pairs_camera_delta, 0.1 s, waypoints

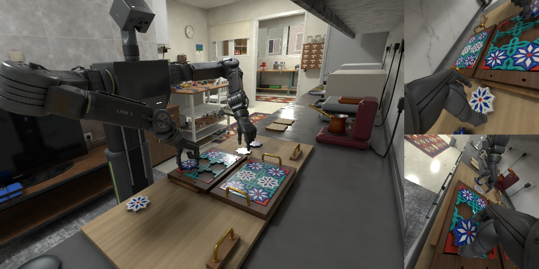R -45 101 713, 6 94 35, 87 -22 45, 35, tips 12 6 105, 13 71 105, 5 37 58, -8 34 52, -18 34 46. L 177 46 858, 5 94 33, -29 -30 91, 43, tips 13 -1 104, 13 -77 106, 5 -37 62, -9 -34 56, -18 -32 50. Base. Camera 1294, -5 -94 -34

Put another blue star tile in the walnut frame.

R: position x=+1 y=+0 z=+0 rotation rx=+0.2 ry=+0.2 rz=+0.0 grip=-14 thumb thumb_x=+0 thumb_y=+4 thumb_z=+0 index index_x=+0 index_y=-2 index_z=+0 middle middle_x=+0 middle_y=+0 middle_z=+0 ring ring_x=+0 ring_y=+0 ring_z=+1 little little_x=+0 little_y=+0 little_z=+0 | L: position x=-1 y=-1 z=+1 rotation rx=+0.0 ry=-0.2 rz=-0.2 grip=-1 thumb thumb_x=+0 thumb_y=-1 thumb_z=+0 index index_x=+0 index_y=+0 index_z=+0 middle middle_x=+0 middle_y=+0 middle_z=-1 ring ring_x=+0 ring_y=+0 ring_z=+0 little little_x=+0 little_y=+0 little_z=+0 | base forward=+0 left=+0 turn_left=+0.0
